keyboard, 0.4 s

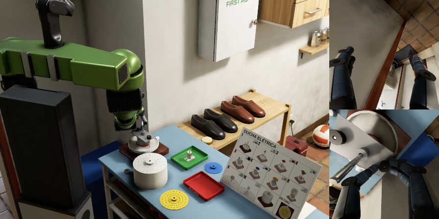R -173 1128 1801, -1 100 0, -99 -1 14, 24, tips 0 -22 145, 12 19 146, -12 19 146. L -855 1017 1925, -21 88 43, -37 33 -87, 126, tips 0 75 145, 12 -74 147, -12 -74 147. Base. Camera 2129, -1 49 87, 100 2 0

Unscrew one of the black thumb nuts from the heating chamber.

R> f1 w1 q12 x8 thumb 0 4 -1 index 0 -2 -1 middle 0 -2 -1
